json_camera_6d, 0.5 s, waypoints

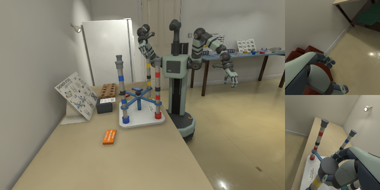R 37 -292 1007, 41 89 21, -38 37 -85, 31, tips 13 17 104, 20 61 106, 4 59 105, -9 36 47. L 624 -75 990, 6 91 41, -21 -38 90, 57, tips 13 -4 104, 20 -74 105, 5 -74 105, -8 -34 55. Base. Camera 521, -5 -92 -40
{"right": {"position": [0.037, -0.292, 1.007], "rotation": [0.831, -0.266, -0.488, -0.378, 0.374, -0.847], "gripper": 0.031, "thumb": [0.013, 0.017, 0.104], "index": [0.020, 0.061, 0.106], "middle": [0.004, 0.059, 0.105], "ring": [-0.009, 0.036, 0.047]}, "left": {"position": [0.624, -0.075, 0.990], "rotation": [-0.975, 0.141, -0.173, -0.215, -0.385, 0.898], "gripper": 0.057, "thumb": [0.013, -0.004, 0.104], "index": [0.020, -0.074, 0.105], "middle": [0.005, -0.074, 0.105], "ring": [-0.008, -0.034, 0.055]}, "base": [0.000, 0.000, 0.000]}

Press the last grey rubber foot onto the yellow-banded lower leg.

{"right": {"position": [0.037, -0.294, 1.007], "rotation": [0.831, -0.267, -0.488, -0.378, 0.372, -0.848], "gripper": 0.046, "thumb": [0.013, 0.009, 0.103], "index": [0.020, 0.071, 0.105], "middle": [0.005, 0.070, 0.105], "ring": [-0.009, 0.035, 0.051]}, "left": {"position": [0.624, -0.075, 0.990], "rotation": [-0.975, 0.142, -0.172, -0.215, -0.384, 0.898], "gripper": 0.058, "thumb": [0.013, -0.005, 0.104], "index": [0.021, -0.074, 0.106], "middle": [0.005, -0.074, 0.105], "ring": [-0.008, -0.034, 0.055]}, "base": [0.000, 0.000, 0.000]}
